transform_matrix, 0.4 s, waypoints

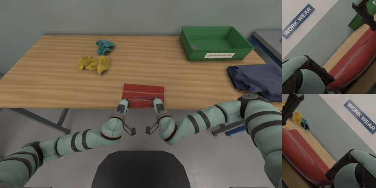R 421 -71 24, 54 7 -84, 83 12 55, 1, tips 10 30 106, 14 42 105, 4 43 105. L 416 74 24, 54 -7 -84, -83 11 -54, 3, tips 13 -27 106, 18 -44 106, 3 -41 107. Base. Head 0 48. Camera 147 0 533, 55 0 -84, 0 -100 0
right matrix: -0.141 0.828 0.543 0.421 0.990 0.119 0.075 -0.071 -0.003 0.549 -0.836 0.024; gripper: 0.001; thumb: 0.010 0.030 0.106; index: 0.014 0.042 0.105; middle: 0.004 0.043 0.105
left matrix: -0.134 -0.831 0.540 0.416 -0.991 0.114 -0.071 0.074 -0.003 -0.544 -0.839 0.024; gripper: 0.003; thumb: 0.013 -0.027 0.106; index: 0.018 -0.044 0.106; middle: 0.003 -0.041 0.107
base: 0.000 0.000 0.000
head: -0.001 0.839

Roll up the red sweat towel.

right matrix: -0.141 0.828 0.543 0.421 0.990 0.119 0.075 -0.071 -0.003 0.548 -0.836 0.023; gripper: 0.000; thumb: 0.014 0.051 0.098; index: 0.017 0.029 0.100; middle: 0.003 0.037 0.103
left matrix: -0.134 -0.831 0.539 0.416 -0.991 0.113 -0.071 0.074 -0.002 -0.544 -0.839 0.023; gripper: 0.000; thumb: 0.014 -0.049 0.099; index: 0.017 -0.031 0.101; middle: 0.004 -0.032 0.102
head: -0.002 0.839
